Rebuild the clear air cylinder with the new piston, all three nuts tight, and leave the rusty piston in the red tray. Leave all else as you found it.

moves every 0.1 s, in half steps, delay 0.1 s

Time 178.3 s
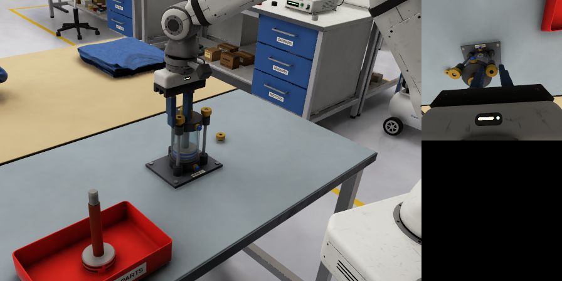C530 R489615466500600500438500422026e567516434

R500498500
R500498500500508500500
R500498500500550500500
R500498500500596500500
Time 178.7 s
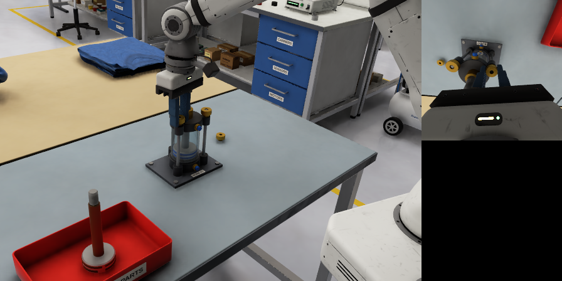C530 R489615466500600500438500421024e567516434

R500498500500622500500
R500498500500626500500
R500498500500626500500
R500498500501626498500
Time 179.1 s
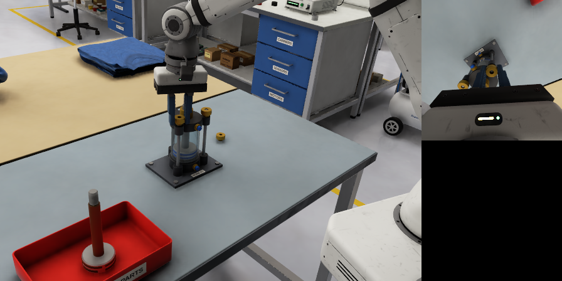C530 R489615466500600500400500494024e567516434

R500498500501626498500
R500498500501626498500
R500498500501626498500
R500498500501626498500
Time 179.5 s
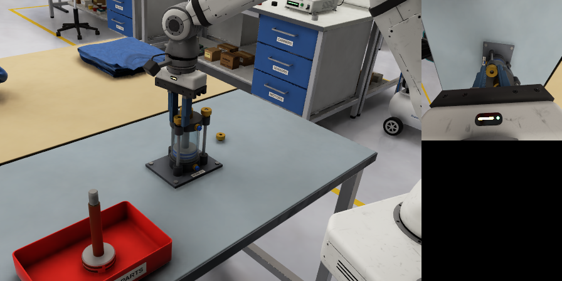C530 R489615466500600500434500575024e567516434

R500498500500626500500
R500498500500626500500
R500498500500626500500
R500498500500626500500
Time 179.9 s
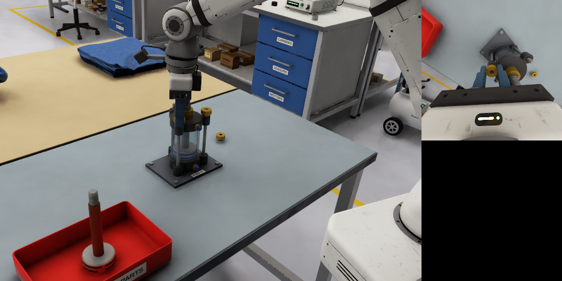C530 R489615466499600500528500596024e567516434

R500498500500626500500
R500498500500626500500
R500498500500626500500
R500498500500626500500
